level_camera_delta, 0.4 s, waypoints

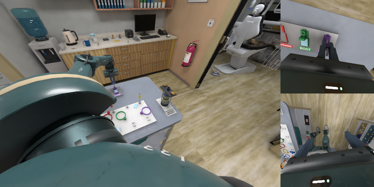R 387 188 -22, 0 100 0, 69 0 -72, 110. L -241 503 673, 0 100 0, 92 0 40, 12. Base. Head 46 44. Camera 596, 0 69 72, 100 0 0

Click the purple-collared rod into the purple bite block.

R499500504499500500500 L500510498498501501488 B500500500 E498500
